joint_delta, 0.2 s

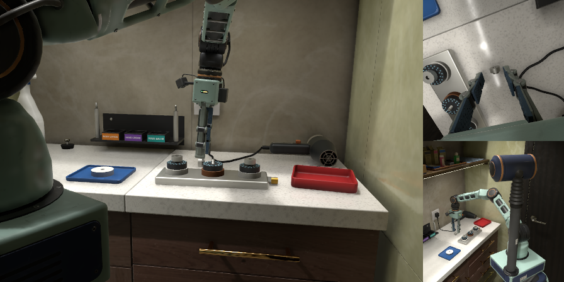R joints 10 64 53 64 -44 72 -77, 630 189 914, -4 7 -100, 90 43 -1, 46. Torso joints 359. Base. Camera -93 -360 1107, 80 57 -19, 59 -81 2

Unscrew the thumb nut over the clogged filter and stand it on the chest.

R448470454525452497562500
